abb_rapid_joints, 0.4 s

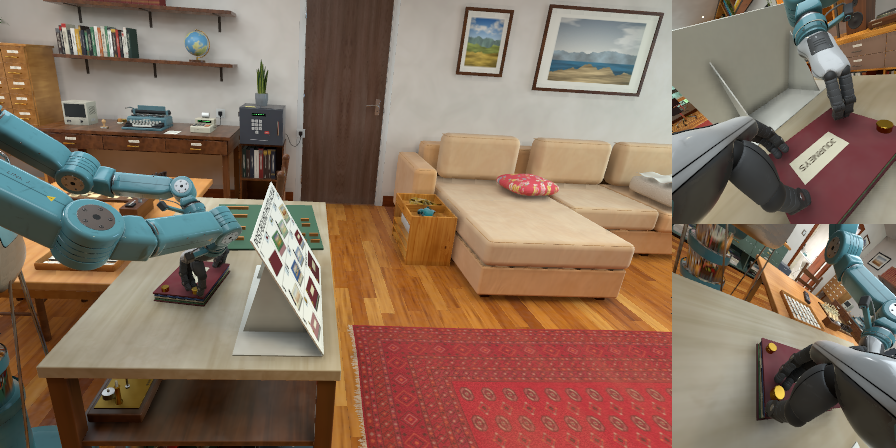R joints 57 25 -60 58 93 -77 -88, 492 -148 843, 0 0 -100, -30 95 0, 26, tips 16 27 124, 24 67 125, 7 67 125. L joints 49 2 -36 48 63 -58 -30, 552 -7 842, -21 -27 -94, -66 75 -6, 59, tips 17 -9 124, 21 -83 125, 5 -84 125. Torso joints 360. Base. Camera 293 -1109 1388, 49 79 -36, 86 -51 6
T_ROB_R: MoveAbsJ [57.2,25.0,-60.4,58.2,93.0,-77.2,-87.8], vmax, fine, tool0;
T_ROB_R: g_MoveTo 25.5;
T_ROB_R: Set_thumb [15.7,26.7,124.3];
T_ROB_R: Set_index [24.0,67.3,125.3];
T_ROB_R: Set_middle [6.7,67.0,125.1];
T_ROB_L: MoveAbsJ [49.3,2.2,-36.2,47.8,62.7,-57.8,-30.1], vmax, fine, tool0;
T_ROB_L: g_MoveTo 59.3;
T_ROB_L: Set_thumb [17.4,-9.2,124.0];
T_ROB_L: Set_index [21.2,-83.4,125.5];
T_ROB_L: Set_middle [5.2,-83.7,125.2];
Set_torso [359.8];
Set_base [0.0,0.0,0.0];

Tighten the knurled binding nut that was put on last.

T_ROB_R: MoveAbsJ [66.7,9.3,-65.7,29.2,91.1,-95.1,-124.0], vmax, fine, tool0;
T_ROB_R: g_MoveTo 25.7;
T_ROB_R: Set_thumb [15.6,26.8,124.3];
T_ROB_R: Set_index [24.5,67.6,125.4];
T_ROB_R: Set_middle [6.8,67.0,125.1];
T_ROB_L: MoveAbsJ [49.1,1.9,-36.1,46.9,62.8,-57.3,-30.9], vmax, fine, tool0;
T_ROB_L: g_MoveTo 58.6;
T_ROB_L: Set_thumb [15.3,-10.0,124.1];
T_ROB_L: Set_index [21.1,-83.6,125.5];
T_ROB_L: Set_middle [4.5,-83.3,124.9];
Set_base [0.2,0.1,0.0];
